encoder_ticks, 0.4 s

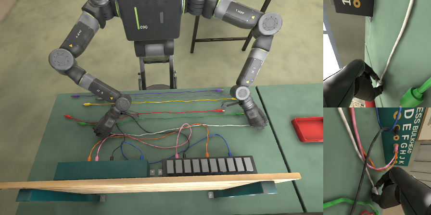R joints 76 33 -111 92 28 -98 71, 493 -300 12, -14 -71 -69, 98 -22 2, 1, tips 14 36 124, 16 60 125, 6 44 74, -10 40 65, -21 39 58. L joints 80 62 -119 90 12 -59 59, 502 531 12, 2 72 -69, -100 1 -3, 1, tips 14 -35 124, 16 -58 125, 7 -44 72, -10 -41 63, -21 -39 57. Torso joints 326. Base. Camera 832 32 809, -50 -1 -87, 4 100 -3
2908,2419,788,3095,2363,934,2861,1,14,36,124,16,60,125,6,44,74,-10,40,65,-21,39,58,2962,2757,696,3069,2189,1381,2723,1,14,-35,124,16,-58,125,7,-44,72,-10,-41,63,-21,-39,57,326,0,0,2048

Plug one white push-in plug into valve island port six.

2909,2422,788,3099,2361,939,2860,0,16,54,117,19,41,118,6,44,69,-10,40,61,-20,40,55,2962,2757,696,3070,2190,1381,2722,0,17,-55,117,19,-39,118,7,-44,67,-10,-40,59,-20,-39,55,326,0,0,2048
